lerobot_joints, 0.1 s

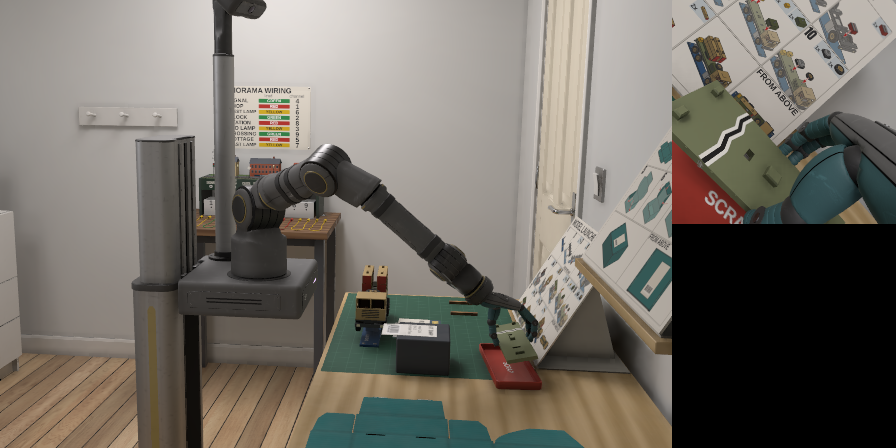R joints 47 60 35 83 -145 -3 102, 632 -158 68, 21 2 -98, 98 7 21, 55, tips 14 6 105, 18 73 105, 3 74 105. Torso joints 584. Base. Camera 420 -1701 566, -10 98 -17, 99 11 1
{"j1.pos": 47.5, "j2.pos": 60.2, "j3.pos": 35.0, "j4.pos": 83.3, "j5.pos": -144.6, "j6.pos": -2.5, "j7.pos": 101.8, "grip.pos": 69, "thumb_x.pos": 13.7, "thumb_y.pos": 5.6, "thumb_z.pos": 104.6, "index_x.pos": 17.5, "index_y.pos": 73.3, "index_z.pos": 105.1, "middle_x.pos": 3.3, "middle_y.pos": 73.6, "middle_z.pos": 105.4, "t1.pos": 584.0, "forward.pos": 0.0, "left.pos": 0.0, "turn_left.pos": 0.0}

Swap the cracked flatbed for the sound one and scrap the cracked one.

{"j1.pos": 49.1, "j2.pos": 63.9, "j3.pos": 37.2, "j4.pos": 82.5, "j5.pos": -145.6, "j6.pos": -0.8, "j7.pos": 99.4, "grip.pos": 50, "thumb_x.pos": 14.6, "thumb_y.pos": 19.9, "thumb_z.pos": 103.6, "index_x.pos": 17.0, "index_y.pos": 63.5, "index_z.pos": 104.5, "middle_x.pos": 3.4, "middle_y.pos": 69.0, "middle_z.pos": 105.0, "t1.pos": 584.0, "forward.pos": 0.1, "left.pos": -0.2, "turn_left.pos": 0.0}
